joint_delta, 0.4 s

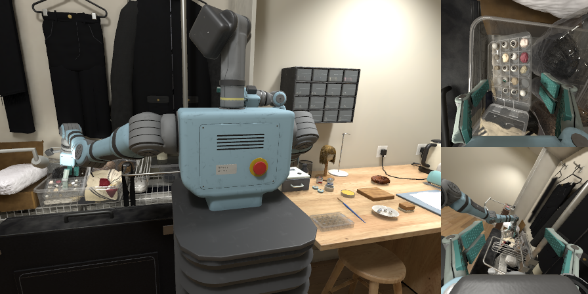R joints 51 19 127 103 -77 -31, 327 -39 720, 5 100 1, 88 -5 47, 110. L joints 57 41 43 17 -89 -117, 493 580 364, 22 22 -95, 97 3 23, 95. Torso joints 280. Camera -573 168 755, 94 -22 -24, -22 -97 1

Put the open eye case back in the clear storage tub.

L549536533501419474520
